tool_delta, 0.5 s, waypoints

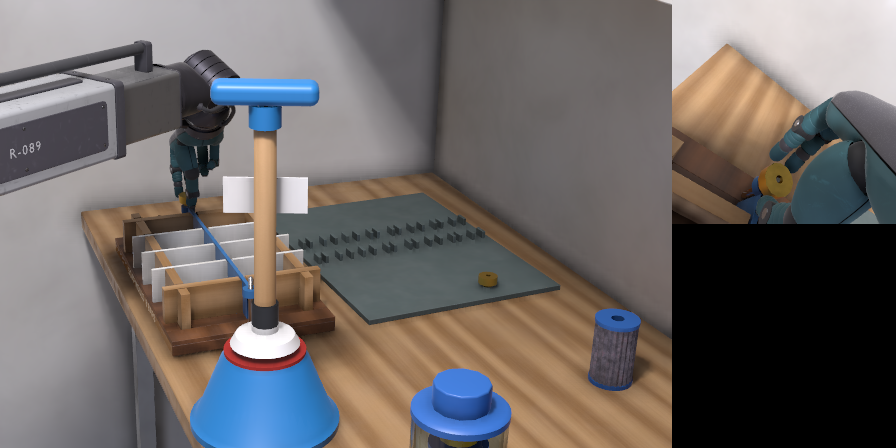R -212 592 1605, 1 100 -1, -32 1 95, 30, tips 15 25 122, 24 70 123, 6 70 122, -8 31 78, -18 32 69. Base. Camera 683, 1 37 93, 100 -2 0

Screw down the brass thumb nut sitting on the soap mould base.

R500501500499502453492t500502500i499495500m500492500r500499499l500500501 B500500500
